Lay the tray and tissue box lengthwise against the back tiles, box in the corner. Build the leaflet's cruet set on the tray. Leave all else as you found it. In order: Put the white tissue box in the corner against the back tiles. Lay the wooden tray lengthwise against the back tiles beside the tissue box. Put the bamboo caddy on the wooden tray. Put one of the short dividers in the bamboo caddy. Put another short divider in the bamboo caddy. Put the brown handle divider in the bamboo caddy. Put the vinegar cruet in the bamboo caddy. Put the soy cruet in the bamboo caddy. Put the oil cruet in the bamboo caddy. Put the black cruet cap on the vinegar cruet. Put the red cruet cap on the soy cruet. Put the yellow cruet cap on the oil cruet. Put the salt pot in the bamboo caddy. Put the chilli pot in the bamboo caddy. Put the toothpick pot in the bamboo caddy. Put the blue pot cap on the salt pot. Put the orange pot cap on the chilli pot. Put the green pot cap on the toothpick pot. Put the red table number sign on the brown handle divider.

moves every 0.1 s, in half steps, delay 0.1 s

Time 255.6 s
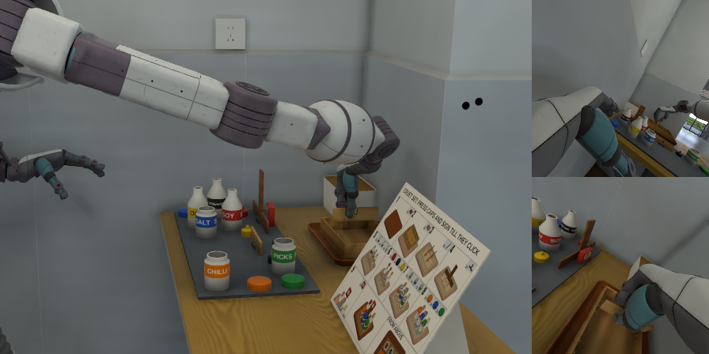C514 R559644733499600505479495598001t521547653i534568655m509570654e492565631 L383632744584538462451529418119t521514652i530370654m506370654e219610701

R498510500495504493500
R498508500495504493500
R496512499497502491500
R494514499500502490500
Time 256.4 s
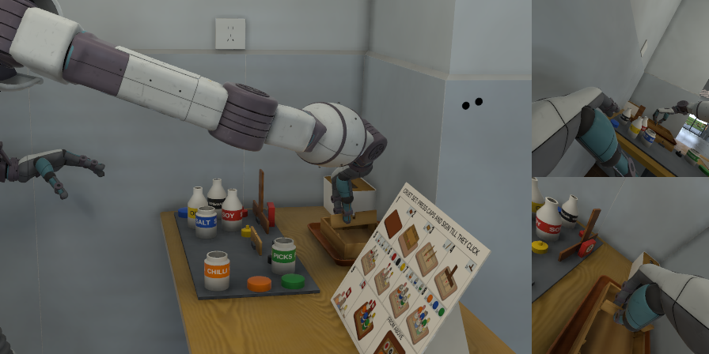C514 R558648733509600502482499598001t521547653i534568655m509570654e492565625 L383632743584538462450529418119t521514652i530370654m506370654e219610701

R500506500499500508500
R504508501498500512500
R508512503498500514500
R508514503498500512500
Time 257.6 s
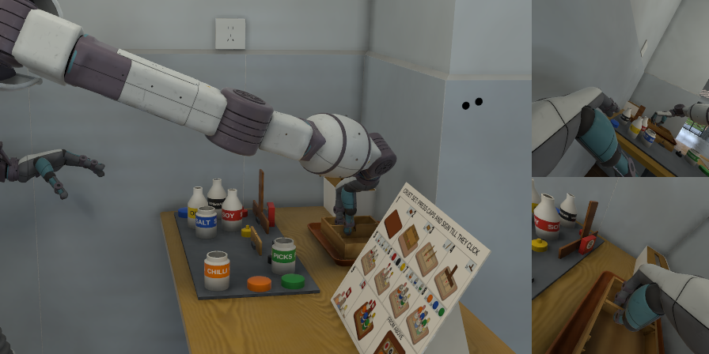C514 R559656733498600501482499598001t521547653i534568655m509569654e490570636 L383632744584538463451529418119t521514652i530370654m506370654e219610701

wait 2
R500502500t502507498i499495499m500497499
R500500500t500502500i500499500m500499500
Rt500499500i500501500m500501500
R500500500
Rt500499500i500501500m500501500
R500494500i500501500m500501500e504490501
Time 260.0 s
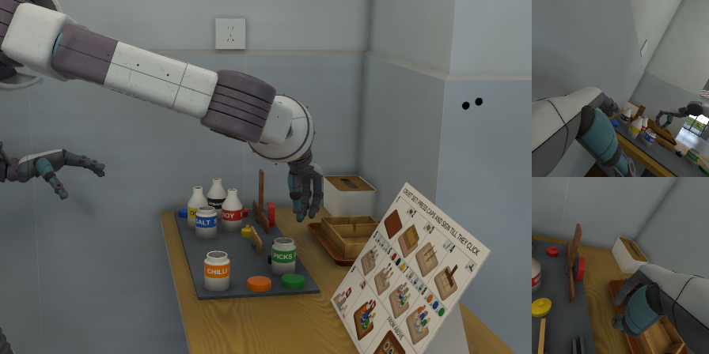C514 R529644725502600502555497583020t521538654i534578655m509578654e490556596 L383632744584538462450529418119t521514652i530370654m506370654e219610701

R445502487500542498500e492516489
R445504487500542498500e493516495
R443502487500542498500
R443504487500540498500
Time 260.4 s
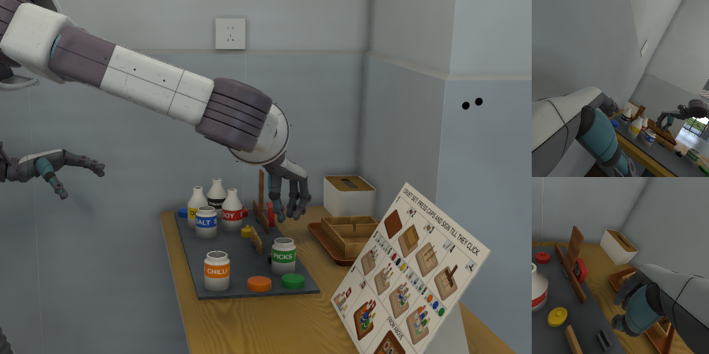C514 R518644722503600502577496564020t521538654i534578655m509578654e488559593 L383632744584538462451529418119t521514652i530370654m506370654e219610701

R443504487500540498500
R443502489500540500500
R443504487498540500500
R447504487498538500500e499526528
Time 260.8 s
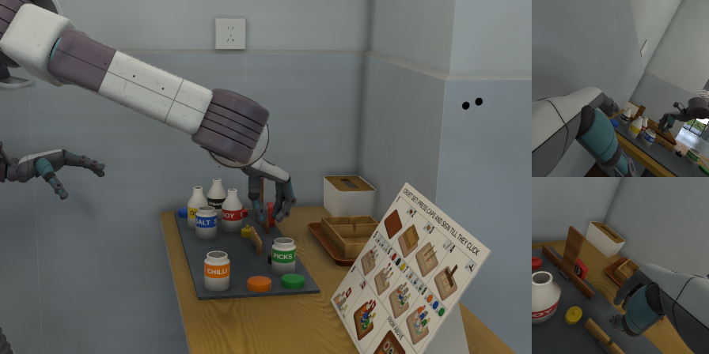C514 R508644720504600503590495544020t521538654i534578655m509578654e487564594 L383632743584538462450529418119t521514652i530370654m506370654e219610701

R457504491498532500500e502520527
R469502493498524500500
R482502497
R492502499498506502500
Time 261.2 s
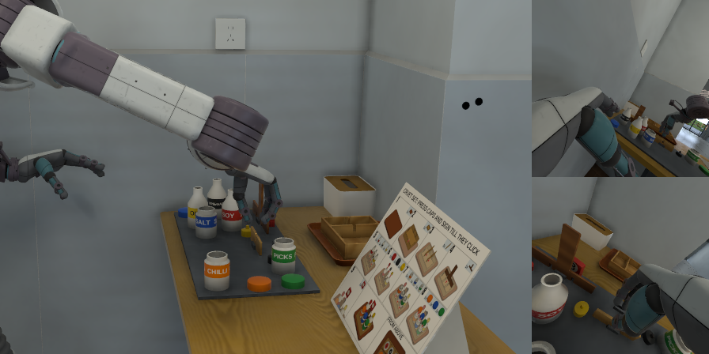C514 R499645718505600502597494522020t521538654i534578655m509578654e487568598 L383632744584538462450529418119t521514652i530370654m506370654e219610701

hold
hold
hold
R500524500t500506500i500495500m500497500
R498546502t500507500i500494500m500495500
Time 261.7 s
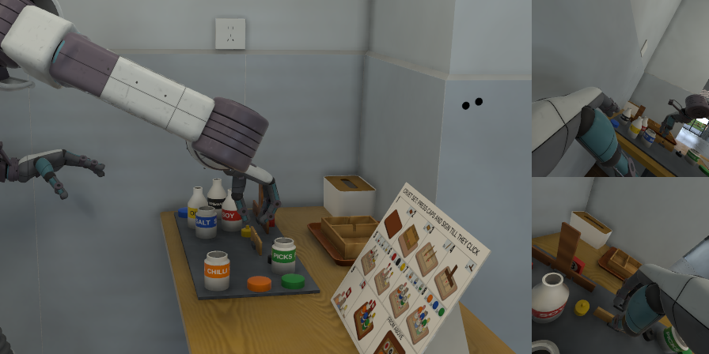C514 R498645717505600501598495520020t521538654i534578655m509578654e487569599 L383632744584538462451529418119t521514652i530370654m506370654e219610701

R498560502t500507500i500494500
R498550502t500506500i500493500m500495500
R500534502t500506500i500494500m500495500
R498516500t500506499i500493499m500495500
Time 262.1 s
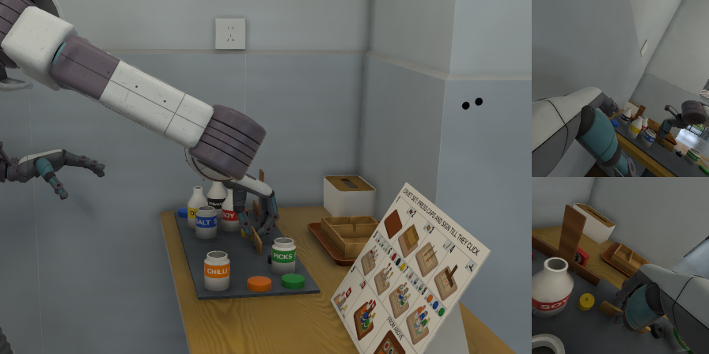C514 R498654718504600501598496520007t521545654i534572655m509573654e485574600 L383632744584538462450529418119t521514652i530370654m506370654e219610701

R500504500500502500500t500501499i499498499m500498500
Rt501506498i499496498m500499499
Rt501510497i498494498m499497498
Rt502513496i499493498m499496498
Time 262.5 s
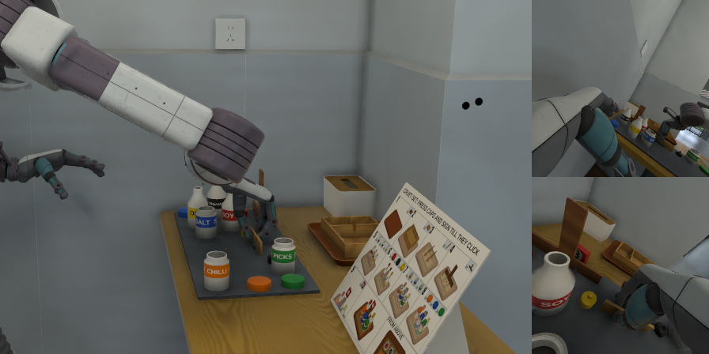C514 R498656718504600501598495519003t521546654i534569655m509570655e485575601 L383632744584538462451529418119t521514652i530370654m506370654e219610701

hold
hold
hold
R500498500e504492501
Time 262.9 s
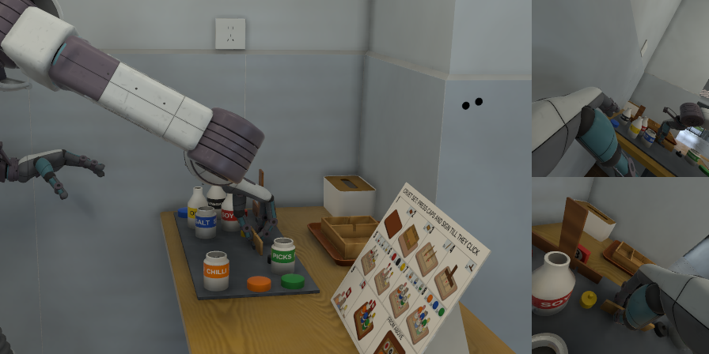C514 R498656718504600501598496519001t521548653i535569655m509570654e485575601 L383632744584538462451529418119t521514652i530370654m506370654e219610701

R500482500
R502462498
R510442500500498500500
R520436499500494500500
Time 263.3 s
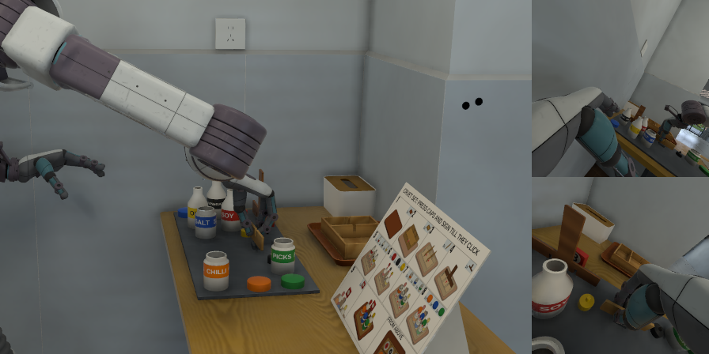C514 R498652718504600501598496519001t521548653i535568655m509571654e486573601 L383632744584538462451529418119t521514652i530370654m506370654e219610701

R528452501500482500500
R535478498500470500500e506462466
R545496497500462500500e504462462
R553498497500460500500e500464462
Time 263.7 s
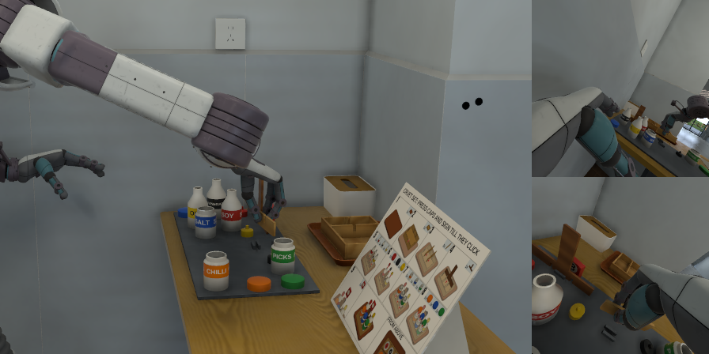C514 R503644718505600501595495530001t521548653i535568655m509571654e487567596 L383632744584538462451529418119t521514652i530370654m506370654e219610701

R557498497502460502500e498468465
R557496497502460502500e499468467
R558500495502460500500e500470474
R558500495502460500500
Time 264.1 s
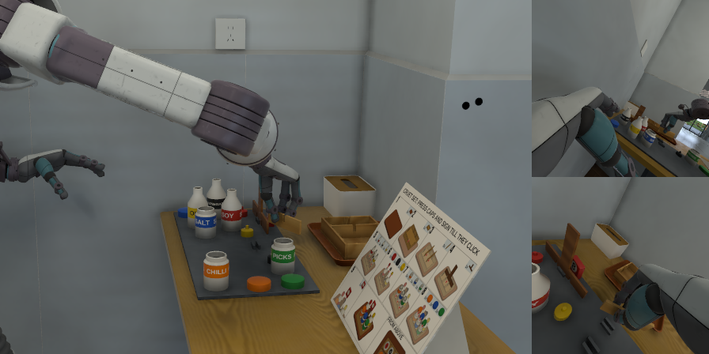C514 R514643717504600502584496554001t521548653i535568655m509571654e487560590 L383632744584538462451529418119t521514652i530370654m506370654e219610701

R559494498502462500500
R557498497502462500500
R557498497502460500500
R557498497502460500500
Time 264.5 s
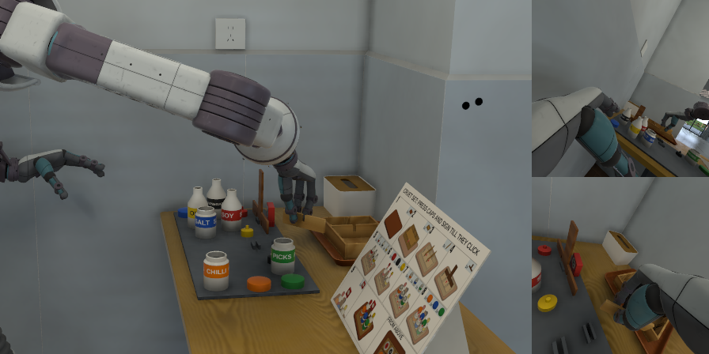C514 R526643717503600503564495577001t521548653i535568655m509571654e488555587 L383632744584538462451529418119t521514652i530370654m506370654e219610701

R559498498502460500500
R559498498502460500500
R557498497500462500500
R555496497500462500500
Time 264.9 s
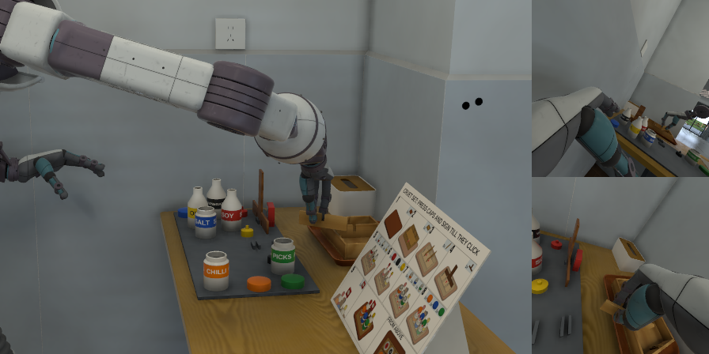C514 R538642717502600505540495591001t521548653i535568655m509571654e489551589 L383632744584538463451529418119t521514652i530370654m506370654e219610701

R555496499500462500500e511506534
R557496497500460500500e510516540
R555498499500460502500e508524550
R557496499502460500500
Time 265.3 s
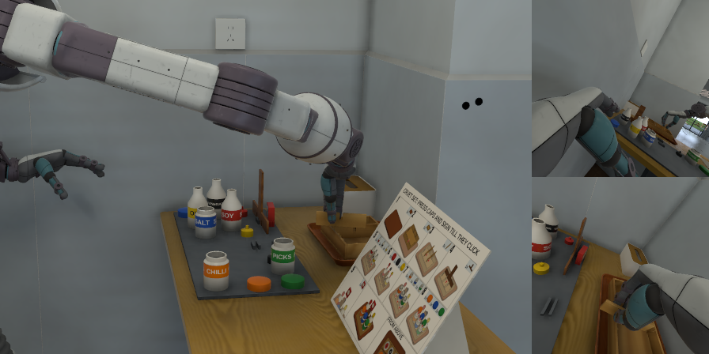C514 R548642716501600505518495598001t521548653i535568655m509571654e491552596 L383632743584538463450529418119t521514652i530370654m506370654e219610701

R555496499502460500500
R553498499500462500500
R547498500500468500500
R536498500498474500500
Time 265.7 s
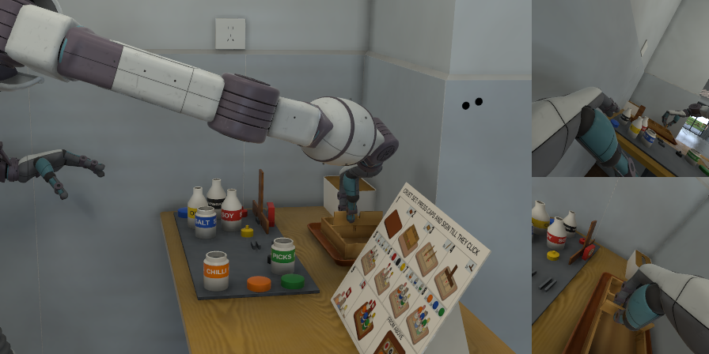C514 R560641716499600506489494599001t521548653i535568655m509571654e492558608 L383632744584538463451529418119t521514652i530370654m506370654e219610701

R520506499498484498500
R508514499m500495498
R500518498i498493498
R500512500
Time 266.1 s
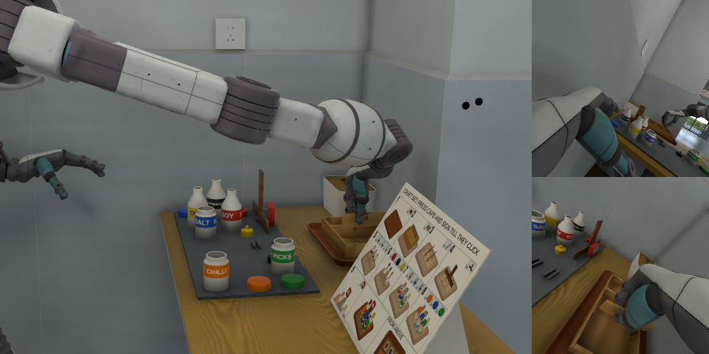C514 R564642716499600506479494598001t521548653i535568655m509571654e493560618 L383632744584538462451529418119t521514652i530370654m506370654e219610701

R500506500
hold
R500502500
hold
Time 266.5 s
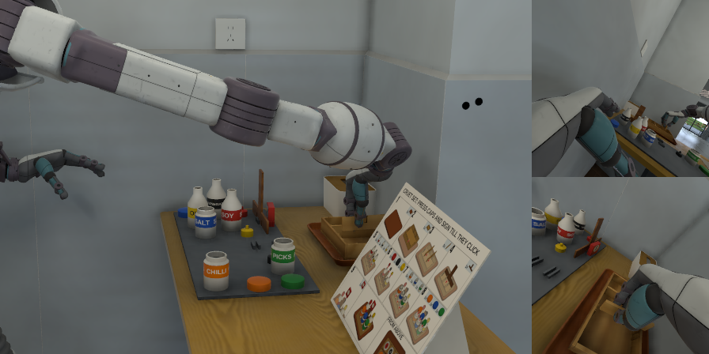C514 R564644716499600505479495598001t521548653i534568655m509571654e493561618 L383632744584538462451529418119t521514652i530370654m506370654e219610701

hold
R498504500500504498500
R498508500503508496500
R496510497503510496500
R496508497503508496500
